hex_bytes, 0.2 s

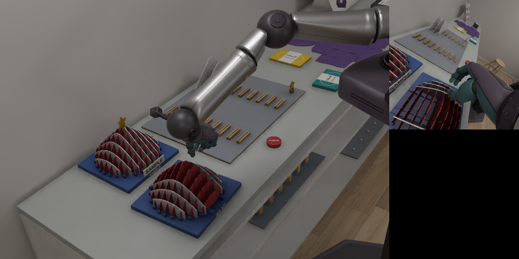R -55 847 1107, -14 97 18, 56 -8 83, 17, tips 15 31 124, 24 63 125, 6 63 125, -9 40 66, -22 39 59. Base. Camera 997, -4 57 82, 100 7 0

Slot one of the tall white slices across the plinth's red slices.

8B996B7347DD7D96FDD32800800800800800800800800800800800800800800800800800800
